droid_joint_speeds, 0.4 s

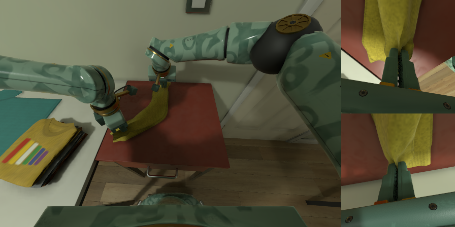R joints 115 -2 -115 68 -113 75 -127, 637 33 850, 37 -1 -93, 2 100 0, 3. L joints 121 46 -114 132 116 -88 52, 401 179 848, 0 1 -100, -84 -55 0, 4. Torso joints 207. Base. Head 0 55. Camera 199 0 1228, 57 0 -82, 0 -100 0

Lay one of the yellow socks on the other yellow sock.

[-0.13, -0.15, -0.02, -0.26, 0.00, -0.05, -0.06, 1.00, -0.13, 0.09, -0.04, -0.06, -0.16, 0.04, -0.12, 1.00, 0.000, 0.000, 0.000, 0.000, 0.00, 0.00]
